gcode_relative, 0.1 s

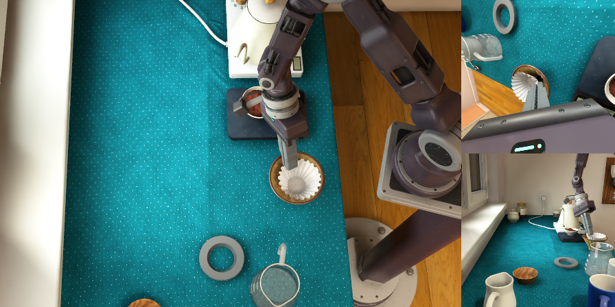R 346 -2 830, -31 37 -88, 57 -67 -48, 2. Camera 423 494 2105, 3 -35 -94, -97 -24 5

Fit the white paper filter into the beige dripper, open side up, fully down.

G91 G1 X0.0 Y0.0 Z0.0 A0.0 B0.0 C0.0 S8.5
